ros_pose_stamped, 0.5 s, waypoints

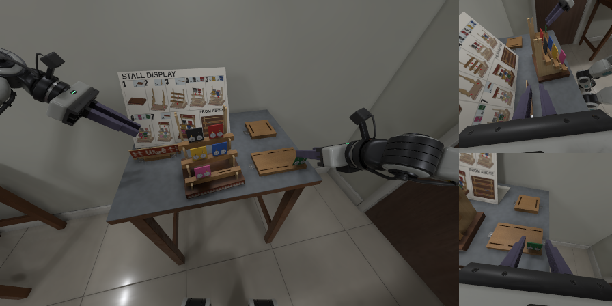R 528 -260 894, 73 17 -66, 22 -98 0, 53. L 544 301 972, 15 -69 -70, -98 -22 0, 20. Base. Head 1 44. Camera 152 1 1250, 72 1 -69, 1 -100 0
right_pose: {position: {x: 0.5278, y: -0.2602, z: 0.8941}, orientation: {x: -0.906, y: -0.101, z: -0.407, w: 0.047}}
right_gripper: {position: 0.0529}
left_pose: {position: {x: 0.5444, y: 0.3013, z: 0.9717}, orientation: {x: 0.721, y: -0.576, z: 0.299, w: 0.241}}
left_gripper: {position: 0.0196}
base: {forward: 0.0000, left: 0.0000, turn_left: 0.000}
head: {pan: 0.010, tilt: 0.767}

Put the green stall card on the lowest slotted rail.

right_pose: {position: {x: 0.5445, y: -0.2556, z: 0.8499}, orientation: {x: -0.906, y: -0.098, z: -0.409, w: 0.043}}
left_pose: {position: {x: 0.5445, y: 0.3013, z: 0.9718}, orientation: {x: 0.721, y: -0.576, z: 0.300, w: 0.241}}
